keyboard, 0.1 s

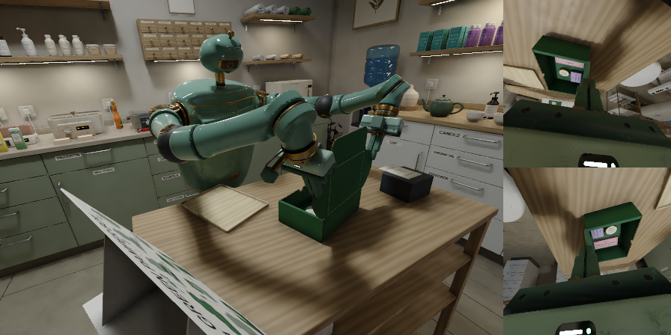R 134 264 482, 34 89 31, -68 0 74, 2. L 359 265 693, -34 89 -31, 68 0 -73, 2. Camera 444, -2 38 92, 100 5 0

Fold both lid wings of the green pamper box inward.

R> a3 f1 w4 e5 x2 L> a4 r1 w3 q4 x2
